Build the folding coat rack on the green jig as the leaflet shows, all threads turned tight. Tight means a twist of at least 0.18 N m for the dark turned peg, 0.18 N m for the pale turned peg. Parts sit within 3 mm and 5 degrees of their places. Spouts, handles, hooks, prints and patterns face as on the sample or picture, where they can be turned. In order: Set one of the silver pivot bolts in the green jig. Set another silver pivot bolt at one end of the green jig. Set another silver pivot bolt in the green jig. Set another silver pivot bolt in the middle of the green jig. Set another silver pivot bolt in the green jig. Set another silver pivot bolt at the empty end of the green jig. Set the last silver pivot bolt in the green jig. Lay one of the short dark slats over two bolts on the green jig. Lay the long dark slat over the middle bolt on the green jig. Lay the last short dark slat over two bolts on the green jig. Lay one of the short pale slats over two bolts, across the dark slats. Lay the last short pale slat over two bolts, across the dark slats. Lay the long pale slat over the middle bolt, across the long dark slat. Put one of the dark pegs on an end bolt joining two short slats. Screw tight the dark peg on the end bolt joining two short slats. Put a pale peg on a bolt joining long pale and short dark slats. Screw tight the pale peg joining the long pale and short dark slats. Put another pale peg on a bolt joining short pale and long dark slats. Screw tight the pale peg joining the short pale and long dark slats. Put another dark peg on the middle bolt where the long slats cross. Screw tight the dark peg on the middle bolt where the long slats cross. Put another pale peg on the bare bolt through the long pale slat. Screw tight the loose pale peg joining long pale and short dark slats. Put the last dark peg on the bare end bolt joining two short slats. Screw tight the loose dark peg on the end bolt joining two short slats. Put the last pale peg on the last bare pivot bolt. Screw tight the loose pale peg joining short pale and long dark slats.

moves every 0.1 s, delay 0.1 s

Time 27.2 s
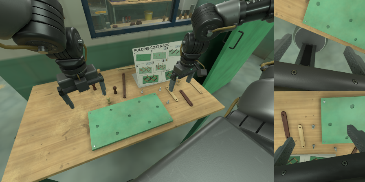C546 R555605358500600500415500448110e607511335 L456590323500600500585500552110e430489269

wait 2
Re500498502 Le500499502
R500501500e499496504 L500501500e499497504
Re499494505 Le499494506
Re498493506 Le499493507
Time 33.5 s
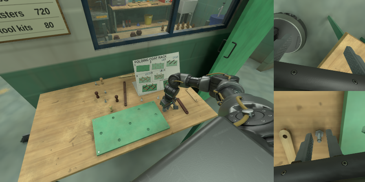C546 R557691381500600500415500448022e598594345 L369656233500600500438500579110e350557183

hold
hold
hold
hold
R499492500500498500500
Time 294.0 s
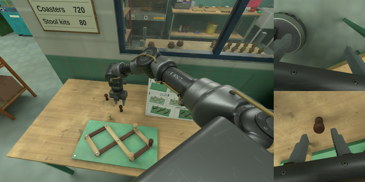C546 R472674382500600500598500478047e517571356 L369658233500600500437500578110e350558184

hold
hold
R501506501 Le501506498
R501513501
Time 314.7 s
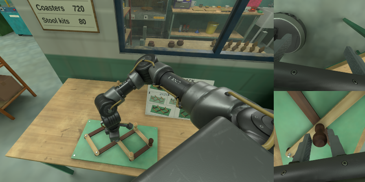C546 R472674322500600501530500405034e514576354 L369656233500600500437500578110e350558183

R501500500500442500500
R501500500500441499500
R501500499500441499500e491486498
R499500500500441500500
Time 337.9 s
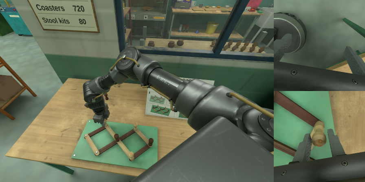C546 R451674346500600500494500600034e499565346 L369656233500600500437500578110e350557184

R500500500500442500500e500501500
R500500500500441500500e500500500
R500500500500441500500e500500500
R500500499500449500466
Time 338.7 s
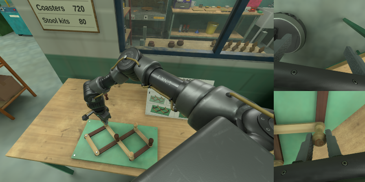C546 R451674346500600500436500577025e500568347 L369656233500600500437500578110e350557184

R500500501500559500500
R500500501500558500500
R500500501500558500500
R500500501501559500500
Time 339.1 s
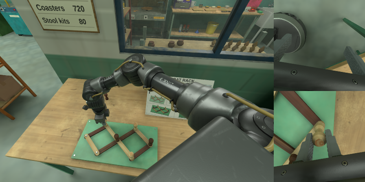C546 R451674346500600500504500600025e502573348 L369656233500600500437500578110e350557184

R500500500501559501500
R500500501501559501500
R500500501500559501500
R500500501500558500500
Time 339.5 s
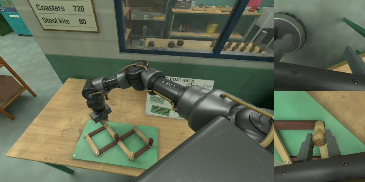C546 R450674346500600500577500564025e505579348 L369656233500600500437500578110e350557184

R500500500500559500500e501506499
R500500500501559500500e500500500
R500500500501558500500e500500500
R500500500500558500500e500500500
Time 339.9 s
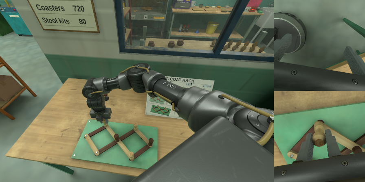C546 R450674346500600500599500486025e506582347 L369656233500600500438500578110e350557184

R500500501500559500500e499501499
R500500501500559500500e501499500
R500500500501559500500e500498500
R500500500501559500500e500500500
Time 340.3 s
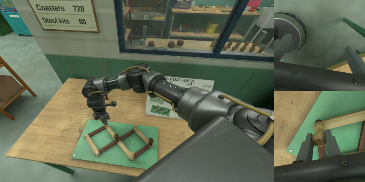C546 R450674346500600500556500417025e506583347 L369656233500600500437500578110e350557184

R500500501500559500500e501500500
R500500501500558500500e502499500
R501500501500559500500e501501500
R501500500501559500500e501501500
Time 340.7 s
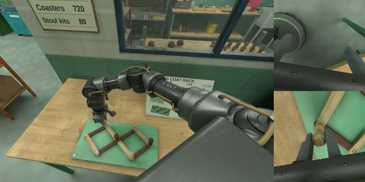C546 R450674346500600500477500403025e506582347 L369656233500600500437500578110e350557184

R500500500501559500500
R500500500500555500500e501508498
R500500501500536500500
hold
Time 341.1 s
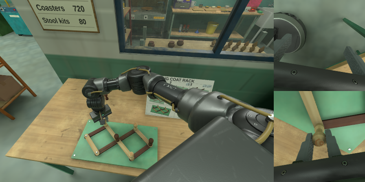C546 R450674346500600500413500451025e506585346 L369656233500600500437500578110e350557184

hold
hold
R501500500501477500510
R501500500501454500509
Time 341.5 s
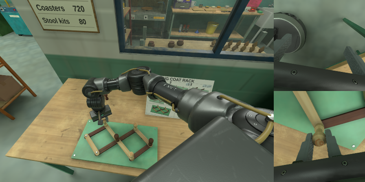C546 R450674346500600500413500450025e506585346 L369656233500600500437500578110e350557184

R500500500500442500500e496485503
R500500501500441500500
R500499500500441500500
R500499499500441500500
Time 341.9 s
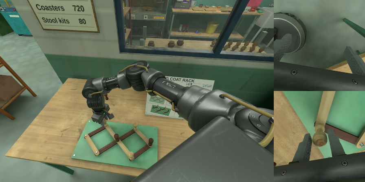C546 R451674346500600500486500401034e505579348 L369656233500600500437500578110e350557184

R500500500500441500500e493484500
R500500500500441500500
R500499500501442500500
R500500499500442500500
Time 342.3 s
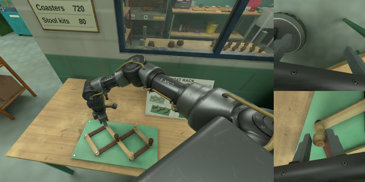C546 R450674346500600500556500417034e503574348 L369656233500600500437500578110e350557184

R500500500500441500500e493484498
R500500501500441500500
R501500500500442500500
R500500499500441500500e494490497
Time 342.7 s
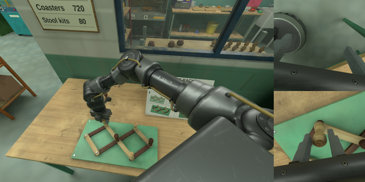C546 R450674346500600500599500485034e500568347 L369656233500600500437500578110e350557184

R500499500500441500500e499496499
R501500500500442500500e501503501
R501500501500442500500e502502501
R501500501500442500500e500499500
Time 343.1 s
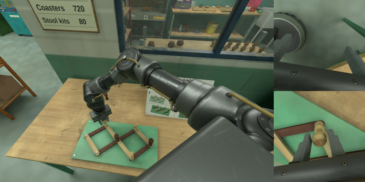C546 R451674346500600500578500563034e499566346 L369656233500600500437500578110e350557184

R500499500500441500500e498497499
R500500499500441500500e500501500
R500500500500440500500e500501500
R500500500500441500500e500500500
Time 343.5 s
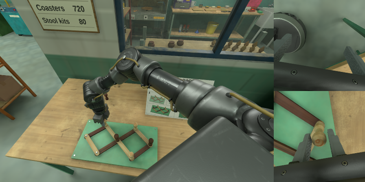C546 R451674346500600500494500600034e499566346 L369656233500600500437500578110e350557184

R500500500500441500500e501500500
R500500500500442500500e501500500
R501500500500442500500e500499500
R500500500500449500466
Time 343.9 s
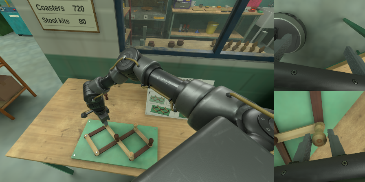C546 R450674346500600500430500571034e499566346 L369656233500600500437500578110e350557184

R500500500500487500500
R500499500500529500500
R501500500500553500500
R500500500500558500500
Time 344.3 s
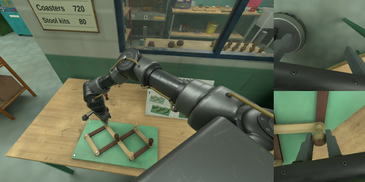C546 R451674346500600500436500577025e500568347 L369656233500600500437500578110e351557184

R500500500500558501500
R500500500500558501500
R500500500500558501500
R500500500500558500500
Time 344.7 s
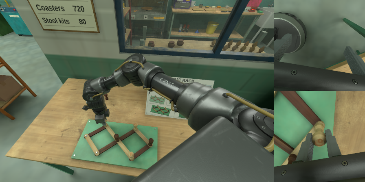C546 R451674346500600500513500599025e503575348 L369656233500600500437500578110e350557184

R500500500500558500500
R500500500500558501500
R500500501500558501500
R500500501500558501500
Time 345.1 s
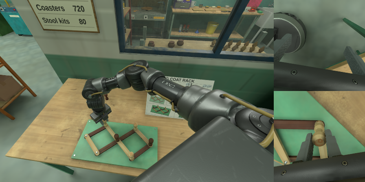C546 R451674346500600500582500558025e505581347 L369656233500600500437500578110e350557184

R500500501500558500500e502508499
R500500500500558500500e499504499
R500500500501558500500e499500500
R500500500501557500500e499498500
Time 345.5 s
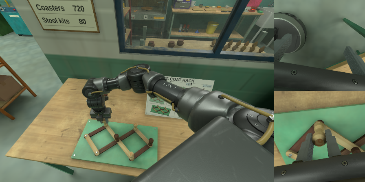C546 R451674346500600500598500480025e506583347 L369656233500600500437500578110e350557184

R500500501501558500500e500498500
R500500501500558500500e500500500
R500500501500558500500e500500500
R500500501501558500500e501500500
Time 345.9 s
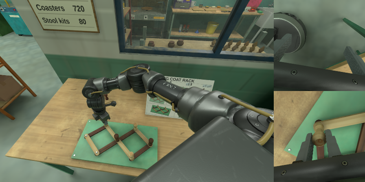C546 R450674346500600500560500420025e506583347 L369656233500600500438500578110e350557184

R500500501501558500500e500500500
R500500501501557500500e501503499
R501500501501551500500e501499500
R501501501501542500500
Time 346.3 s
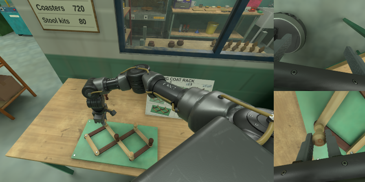C546 R450674346500600500484500401025e506583347 L369656233500600500437500578110e350557184

R501501501501525500500
hold
R501500500500503500500
hold
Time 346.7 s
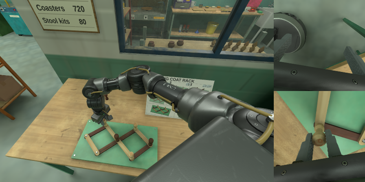C546 R450675346500600500456500410025e506584347 L369656233500600500437500578110e350557184

hold
R501500500500501500514
hold
hold
hold
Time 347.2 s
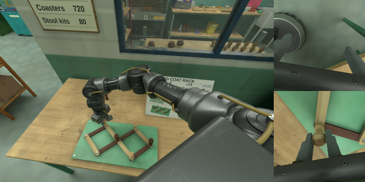C546 R451675346500600500455500410029e506584347 L369656233500600500437500578110e350557184

R500500500500500500500
hold
R499498500500500500508
R500493500e499491503
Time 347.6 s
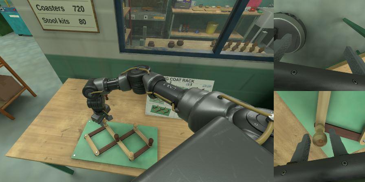C546 R451674346500600500455500411047e506584347 L369656233500600500437500578110e350557184

R500487500e499484505
R500482500e499480506
R500483500e499481505
R501486500e499485504
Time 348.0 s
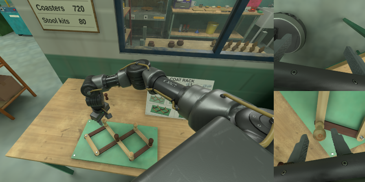C546 R450668346500600500455500411047e506577349 L369656233500600500437500578110e350557184

R501492500e501488503
R500496500e500494501
hold
hold
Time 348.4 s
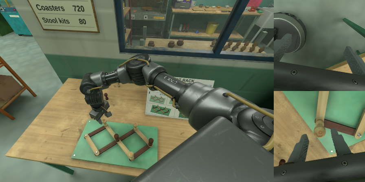C546 R450666346500600500455500411047e506574350 L369656233500600500437500578110e350557184

hold
B504500504
B514500516
B529501533
R497502502 B542502550
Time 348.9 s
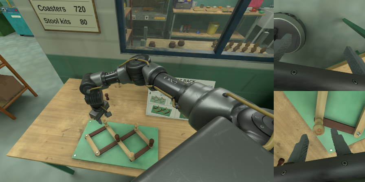C546 R450665347500600500455500411047e501574352 L368656234499600500437500578110e348557184

L496503502 B553503561
B558504566
L498501499 B559504565
R500499498 B554503560
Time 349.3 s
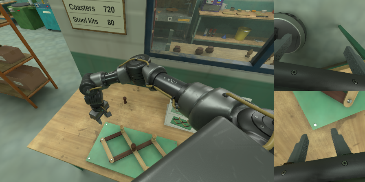C547 R450666346500600500455500411047e506574349 L369656232500600500437500578110e351557183

B546502550
B533502537
B519501522
R503498498 L502498499
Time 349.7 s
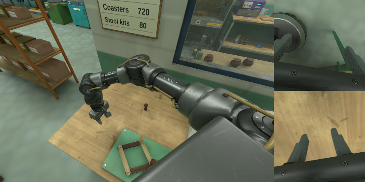C547 R451666346500600500455500411047e506574348 L369656232500600500438500578110e351557182

R505497498 L503498499
hold
hold
hold
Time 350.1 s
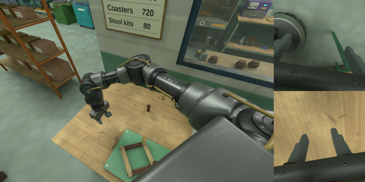C546 R450666346500600500455500411047e505574350 L369656233500600500437500578110e350557184

hold
hold
hold
hold
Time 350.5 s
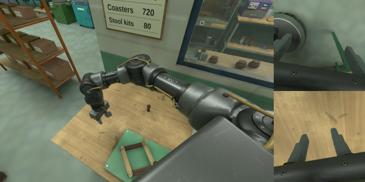C546 R451666346500600500455500411047e506574349 L369656233500600500438500578110e351557183

L501499500
R501500501500499500500
R505501503500495500500
R512501506500489500500
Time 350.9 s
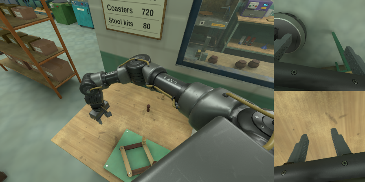C546 R451666346500600500456500410047e506574350 L369656233500600500437500578110e350557184

R523501510500481500500
R531502515500473500500
R538503519500467500500
R542504520500463500500
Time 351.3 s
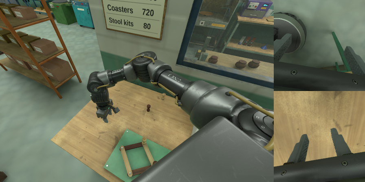C546 R459667350500600500479500402047e513573354 L369656233500600500437500578110e350557184

R543504521500462500500e537488516
R544504521500461500500
R544503521500461500500
R544503520500461500500 L500500500
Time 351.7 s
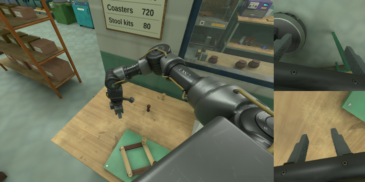C546 R479669360500600500539500408047e533567362 L369656233500600500437500578110e350557184

R544503521500461500500
R543504521500461499500e531489506
R544504521500461499500
R543503521500461500500e536496503
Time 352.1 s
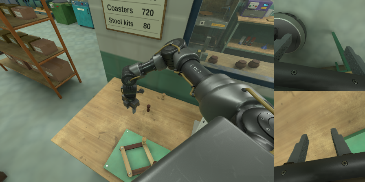C546 R496670368500600500582500442047e546563364 L369656233500600500438500578110e350557183

R544503521500461500500e540499501
R543503521500462500500e539502499
R540504519500465500500e531501499
R534503516500470500500e527502498
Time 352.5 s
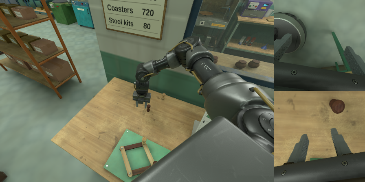C546 R514671377500600500600500493047e562563364 L369656233500600500437500578110e350557184

R524502511500478500500e522503497
R516501508500485500500e514503498
R508501504500492499500e505501499
hold
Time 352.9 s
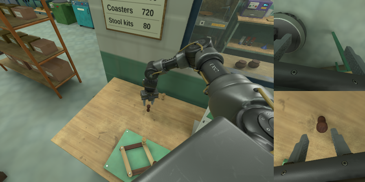C546 R524672381500600500598500522047e568564364 L369656233500600500437500578110e350557184

hold
hold
hold
R501506501
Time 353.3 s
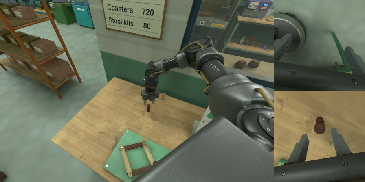C546 R524672381500600500597500522047e568564364 L369656233500600500437500578110e350557184

R501513501500500501500
R501520501
R500521501
R500519500
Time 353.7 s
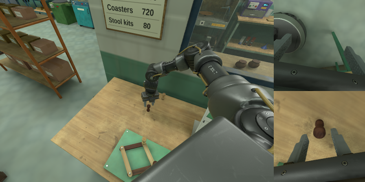C546 R524679382500600500597500522047e566569363 L369656233500600500437500578110e350557183

R499514500
R500507500
hold
hold
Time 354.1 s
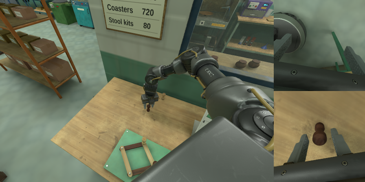C546 R524683382500600500597500522047e565571363 L369656233500600500437500578110e350557183

R500500500500500500460
R500500500500500500460
R500500500500500500460
R500500500500500500465
hold
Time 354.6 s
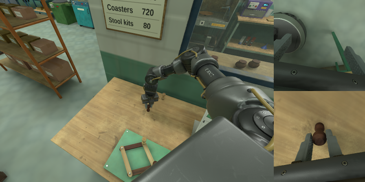C546 R524683382500600500597500522026e565571363 L369656233500600500437500578110e350557183

hold
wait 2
R500492499500496500500
R499482498500491500500
R497470494500481500500
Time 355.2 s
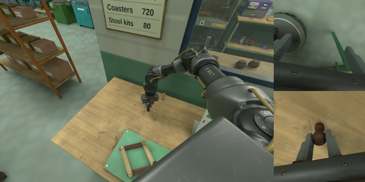C546 R524679381500600500596500528025e566569363 L369656233500600500437500578110e350557183

R493462488500472500500e507477502
R486461476500464500500e502476502
R479467466500460500500e495480502
R474477458500458500500e483484503
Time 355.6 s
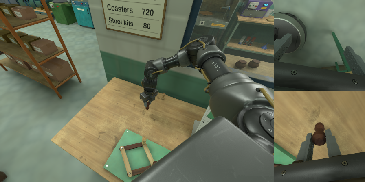C546 R520667374499600500577500563025e568562364 L369656233500600500437500578110e350557184

R472486453500458499500
R471493451500459499500
R471498451500459500500
R471500451499459500500
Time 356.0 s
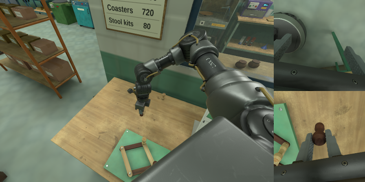C546 R507661353500600501521499598025e555557365 L369656233500600500437500578110e350557184

R471501450499458500500
R471500451499459500500e448500493
R470500451500459500500
R470499451500459500500
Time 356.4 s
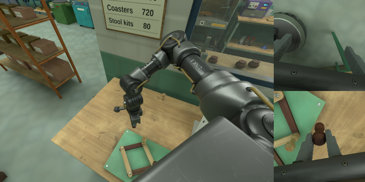C546 R495662333500600500462500593025e534558363 L369657233500600500437500578110e350558184

R471500451500459500500
R474500455500462500500
R477500461499467500500
R483500470499476500500
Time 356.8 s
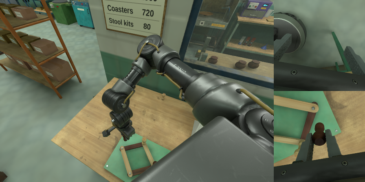C546 R484662314500600500420500560025e514560356 L369657233500600500437500578110e350558184

R489500481500484500500
R495500491500492501500
hold
hold
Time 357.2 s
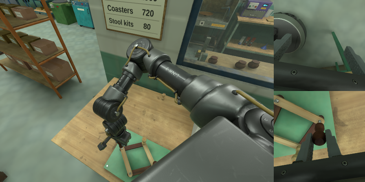C546 R481662309500600500412500547025e508560353 L369657233500600500437500578110e351558184

hold
hold
R500507501500500499500
R501514502
